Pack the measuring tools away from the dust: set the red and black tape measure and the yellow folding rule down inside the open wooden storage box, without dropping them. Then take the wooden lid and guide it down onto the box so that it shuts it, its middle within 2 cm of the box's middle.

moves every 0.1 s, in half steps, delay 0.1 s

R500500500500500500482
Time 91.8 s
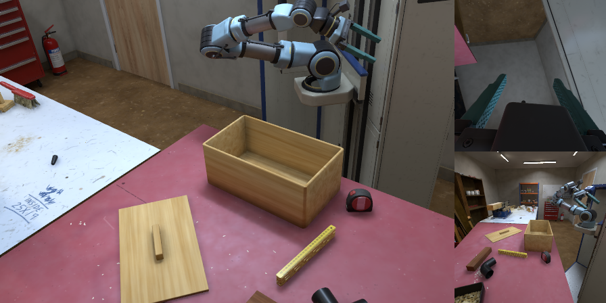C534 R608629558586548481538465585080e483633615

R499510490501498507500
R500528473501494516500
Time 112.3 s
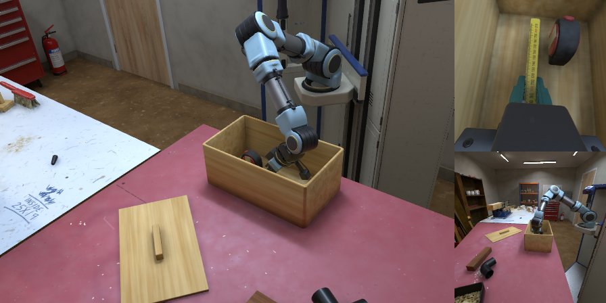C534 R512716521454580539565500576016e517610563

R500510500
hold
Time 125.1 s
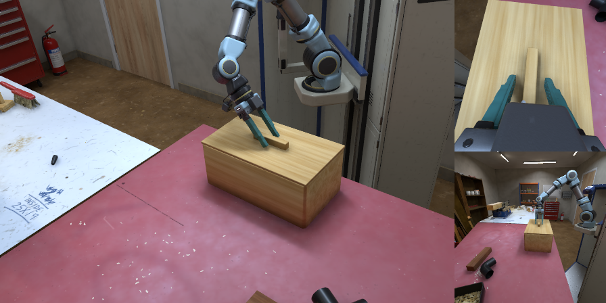C534 R522679519547578459435500424056e527576609

hold
hold
R498488504
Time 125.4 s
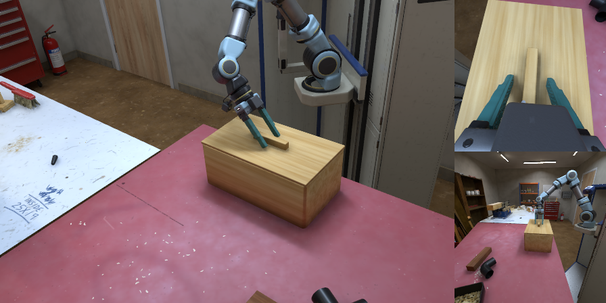C534 R522679519547578459435500424056e527576609

R492470510
R485450519
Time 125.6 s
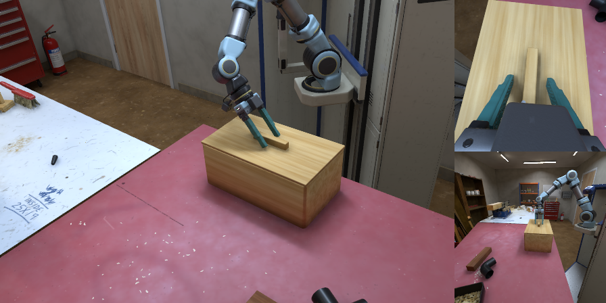C534 R521677519547578459435500424056e529575610

R481432533
R484422547
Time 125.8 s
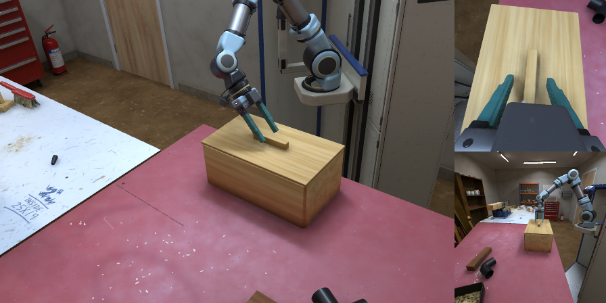C534 R519671522547578459434500424056e533572612

R487422557501500501500
R490432558
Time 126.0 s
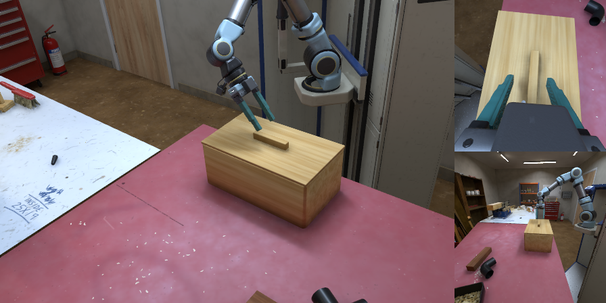C534 R518662527547578459434500425056e540568616

R493446552
R497464535
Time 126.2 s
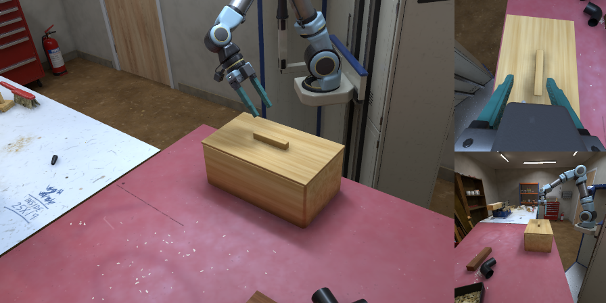C534 R517655533546579459434499425056e545566618

R499484517
hold
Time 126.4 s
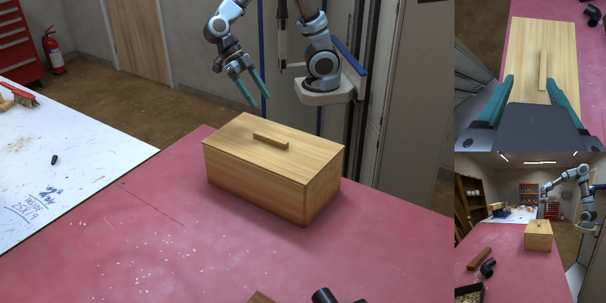C534 R516653536546579459434499425056e547565619

R500500500
hold
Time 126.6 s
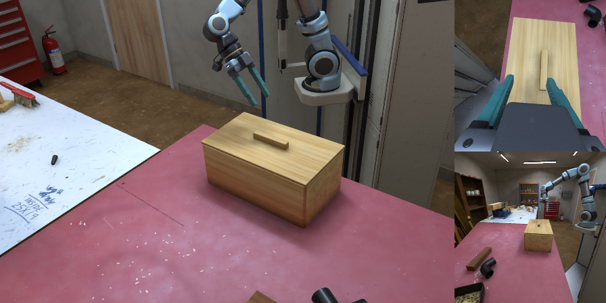C534 R516652537546579459434500425056e547565619

hold
hold
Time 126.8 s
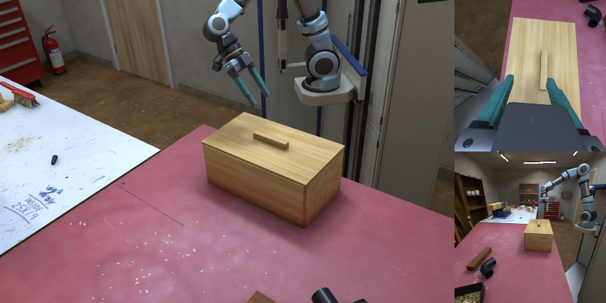C534 R516652537546579459434500425056e547565619

hold
hold
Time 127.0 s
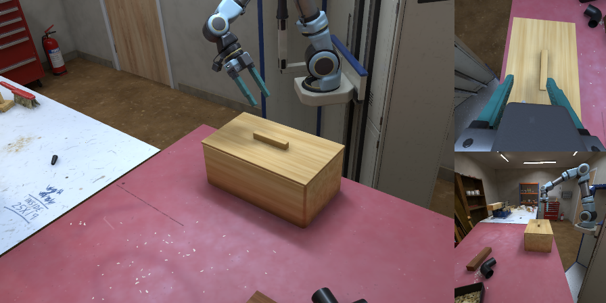C534 R516652537546579459434500425056e547565619

hold
hold
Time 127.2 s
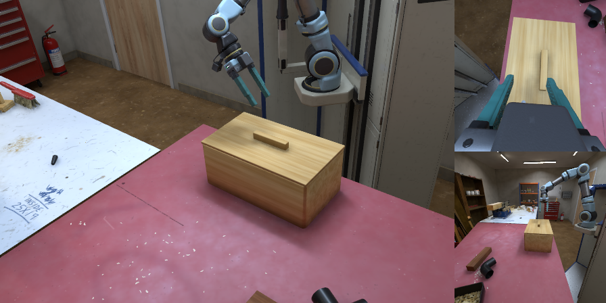C534 R516652537546579459434500424056e547565619

hold
hold
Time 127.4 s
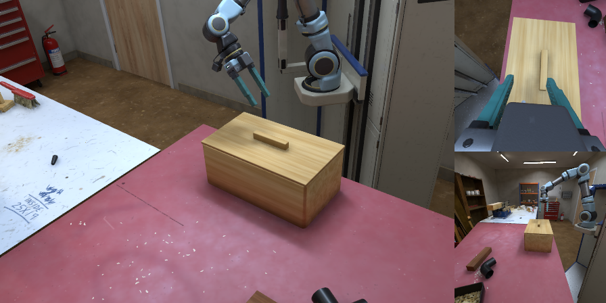C534 R516652537546579459434500424056e547565619

done
